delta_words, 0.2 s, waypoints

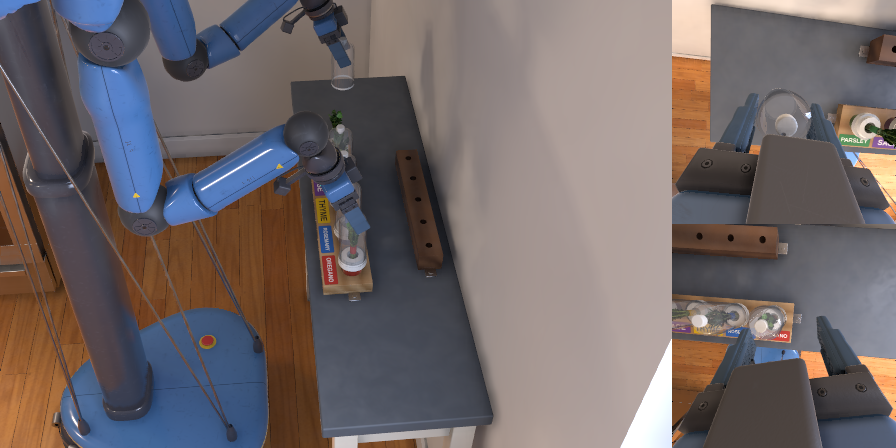R 34 1073 1111, 36 92 13, 34 0 -94, 73. L 21 1112 1690, 41 91 2, 2 1 -100, 58. Base. Camera 2147, 0 71 71, 100 0 0

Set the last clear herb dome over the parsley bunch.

R left 5 up 1 near 48 tipnear 1 tipleft 3 L left 3 up 29 near 42 tipnear 1 cw 4 close 6 B500500500
